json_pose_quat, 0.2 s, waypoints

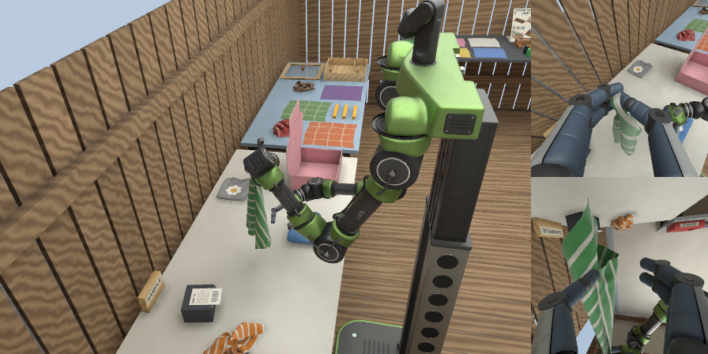R 477 -90 185, 20 96 -20, -98 19 -3, 56, tips 0 -37 146, 12 36 146, -12 36 147. L 559 -27 500, 62 -60 -51, -76 -61 -21, 0, tips 0 1 143, 12 -3 147, -12 -5 147. Base. Camera 152 1161 1299, 24 -79 -56, -97 -24 -7
{"right": {"position": [0.477, -0.090, 0.185], "rotation": [0.496, -0.500, 0.592, 0.391], "gripper": 0.056, "thumb": [0.000, -0.037, 0.146], "index": [0.012, 0.036, 0.146], "middle": [-0.012, 0.036, 0.147]}, "left": {"position": [0.559, -0.027, 0.500], "rotation": [0.126, 0.760, -0.422, 0.478], "gripper": 0.000, "thumb": [0.000, 0.001, 0.143], "index": [0.012, -0.003, 0.147], "middle": [-0.012, -0.005, 0.147]}, "base": [0.000, 0.000, 0.000]}

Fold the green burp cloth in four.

{"right": {"position": [0.468, -0.065, 0.167], "rotation": [0.546, -0.429, 0.613, 0.377], "index": [0.012, 0.037, 0.146]}, "left": {"position": [0.559, -0.026, 0.500], "thumb": [0.000, -0.021, 0.130], "index": [0.012, 0.017, 0.135], "middle": [-0.012, 0.017, 0.135]}}
